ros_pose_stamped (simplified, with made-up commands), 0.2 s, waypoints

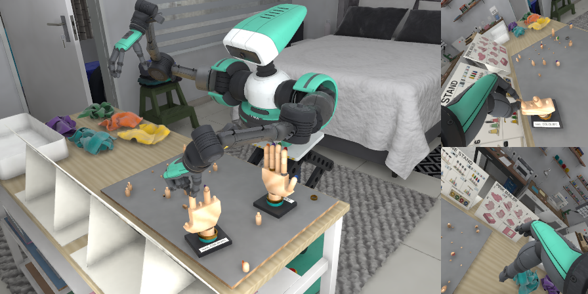R 460 -301 1193, 0 -1 -100, 100 0 0, 96, tips 15 -12 123, 21 106 124, 4 106 125, -13 107 122, -28 104 102. L 641 215 993, -14 -7 -99, -11 99 -5, 0, tips 16 -39 124, 18 -56 125, 7 -45 63, -10 -43 56, -22 -42 51. Base. Camera 1127 875 1512, -60 -67 -44, -72 69 -6
right_pose: {position: {x: 0.4602, y: -0.3009, z: 1.1934}, orientation: {x: 0.707, y: 0.707, z: -0.002, w: 0.004}}
right_gripper: {position: 0.0960}
right_thumb: {thumb_x: 0.0149, thumb_y: -0.0120, thumb_z: 0.1231}
right_index: {index_x: 0.0211, index_y: 0.1056, index_z: 0.1242}
right_middle: {middle_x: 0.0039, middle_y: 0.1063, middle_z: 0.1253}
right_ring: {ring_x: -0.0125, ring_y: 0.1067, ring_z: 0.1216}
right_little: {little_x: -0.0282, little_y: 0.1044, little_z: 0.1022}
left_pose: {position: {x: 0.6409, y: 0.2148, z: 0.9935}, orientation: {x: 0.055, y: -0.995, z: 0.031, w: 0.073}}
left_gripper: {position: 0.0000}
left_thumb: {thumb_x: 0.0161, thumb_y: -0.0388, thumb_z: 0.1239}
left_index: {index_x: 0.0180, index_y: -0.0559, index_z: 0.1252}
left_middle: {middle_x: 0.0068, middle_y: -0.0446, middle_z: 0.0629}
left_ring: {ring_x: -0.0103, ring_y: -0.0431, ring_z: 0.0560}
left_little: {little_x: -0.0219, little_y: -0.0416, little_z: 0.0509}
base: {forward: 0.0000, left: 0.0000, turn_left: 0.000}

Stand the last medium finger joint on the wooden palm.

right_pose: {position: {x: 0.4614, y: -0.3017, z: 1.1924}, orientation: {x: 0.707, y: 0.707, z: -0.002, w: 0.003}}
left_pose: {position: {x: 0.6424, y: 0.2139, z: 0.9865}, orientation: {x: 0.054, y: -0.995, z: 0.027, w: 0.081}}
left_thumb: {thumb_x: 0.0169, thumb_y: -0.0558, thumb_z: 0.1169}
left_index: {index_x: 0.0190, index_y: -0.0391, index_z: 0.1180}
left_middle: {middle_x: 0.0068, middle_y: -0.0446, middle_z: 0.0627}
left_ring: {ring_x: -0.0107, ring_y: -0.0427, ring_z: 0.0555}
left_little: {little_x: -0.0211, little_y: -0.0407, little_z: 0.0517}
